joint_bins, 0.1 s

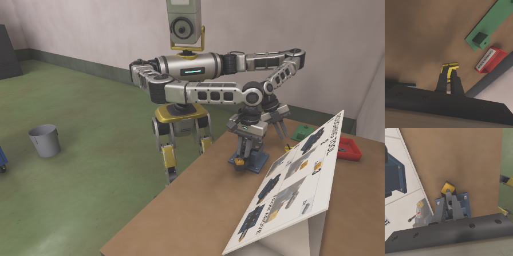R joints 93 -1 -87 54 -89 95 -70, 527 24 90, -1 0 -100, -82 -57 1, 15. L joints 106 55 -115 125 -121 86 44, 443 274 56, 43 33 -84, 37 78 50, 9. Torso joints 357. Base. Camera 1030 -355 524, -81 31 -49, 36 93 1

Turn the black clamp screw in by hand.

128 135 128 141 128 128 134 28 128 127 128 128 128 129 129 22 128 128 128 128
